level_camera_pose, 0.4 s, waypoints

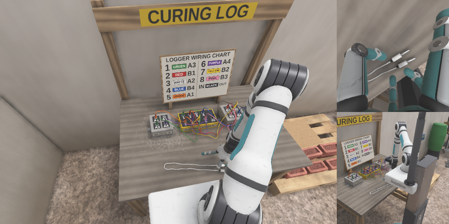R 321 920 394, 0 100 0, -3 0 -100, 56, tips 0 -36 138, 113 -37 129, 21 29 138, -22 29 138, -111 -36 131. Base. Camera 976, 0 76 65, 100 0 0
R580730349500600500497500400056t500500500i500500500m500500500r500500500l500500500 B500500500

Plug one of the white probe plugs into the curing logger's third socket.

R582740350500600499497499400057l497499497
